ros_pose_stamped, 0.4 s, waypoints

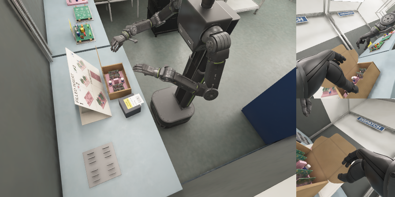R 557 -168 1042, 67 34 -66, 50 45 74, 27, tips 13 19 105, 20 59 106, 5 59 105, -8 34 55, -18 33 50. L 442 58 1040, 43 -49 -76, -64 42 -64, 78, tips 13 6 104, 18 -85 106, 3 -85 105, -11 -85 102, -24 -85 88. Base. Camera 680 694 1839, -23 -45 -86, -94 35 7
right_pose: {position: {x: 0.5568, y: -0.1676, z: 1.0424}, orientation: {x: 0.406, y: 0.816, z: 0.329, w: 0.245}}
right_gripper: {position: 0.0271}
right_thumb: {thumb_x: 0.0129, thumb_y: 0.0193, thumb_z: 0.1050}
right_index: {index_x: 0.0201, index_y: 0.0589, index_z: 0.1057}
right_middle: {middle_x: 0.0052, middle_y: 0.0591, middle_z: 0.1055}
right_ring: {ring_x: -0.0082, ring_y: 0.0341, ring_z: 0.0550}
right_little: {little_x: -0.0180, little_y: 0.0327, little_z: 0.0502}
left_pose: {position: {x: 0.4416, y: 0.0582, z: 1.0404}, orientation: {x: -0.419, y: 0.839, z: -0.337, w: 0.087}}
left_gripper: {position: 0.0784}
left_thumb: {thumb_x: 0.0128, thumb_y: 0.0062, thumb_z: 0.1040}
left_index: {index_x: 0.0176, index_y: -0.0849, index_z: 0.1056}
left_middle: {middle_x: 0.0033, middle_y: -0.0847, middle_z: 0.1053}
left_ring: {ring_x: -0.0106, ring_y: -0.0850, ring_z: 0.1024}
left_little: {little_x: -0.0236, little_y: -0.0845, little_z: 0.0876}
base: {forward: 0.0000, left: 0.0000, turn_left: 0.000}

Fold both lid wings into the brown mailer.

right_pose: {position: {x: 0.6485, y: -0.2403, z: 1.0650}, orientation: {x: 0.554, y: 0.649, z: 0.451, w: 0.262}}
right_gripper: {position: 0.0269}
right_thumb: {thumb_x: 0.0125, thumb_y: 0.0195, thumb_z: 0.1050}
right_index: {index_x: 0.0200, index_y: 0.0586, index_z: 0.1057}
right_middle: {middle_x: 0.0051, middle_y: 0.0585, middle_z: 0.1054}
right_ring: {ring_x: -0.0082, ring_y: 0.0342, ring_z: 0.0546}
right_little: {little_x: -0.0180, little_y: 0.0327, little_z: 0.0496}
left_pose: {position: {x: 0.5455, y: 0.0224, z: 1.1673}, orientation: {x: -0.418, y: 0.799, z: -0.403, w: 0.154}}
left_gripper: {position: 0.0787}
left_thumb: {thumb_x: 0.0126, thumb_y: 0.0068, thumb_z: 0.1041}
left_index: {index_x: 0.0176, index_y: -0.0847, index_z: 0.1054}
left_middle: {middle_x: 0.0032, middle_y: -0.0846, middle_z: 0.1053}
left_ring: {ring_x: -0.0106, ring_y: -0.0851, ring_z: 0.1022}
left_little: {little_x: -0.0234, little_y: -0.0844, little_z: 0.0877}
base: {forward: -0.0001, left: -0.0002, turn_left: 0.000}
